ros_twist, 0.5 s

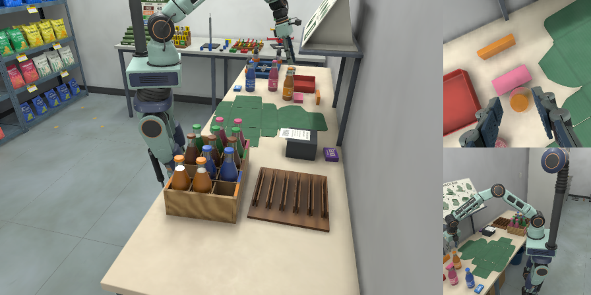R 657 177 219, 29 -17 -94, -50 -87 0, 45. Base. Camera 142 -1376 655, 9 85 -52, 99 -10 0

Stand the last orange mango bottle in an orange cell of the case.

twist: {linear: {x: 0.002, y: 0.000, z: -0.063}, angular: {x: 0.00, y: -0.01, z: 0.01}}
gripper: {position: 0.045}
cmd_vel: {linear: {x: 0.000, y: 0.000}, angular: {z: 0.000}}
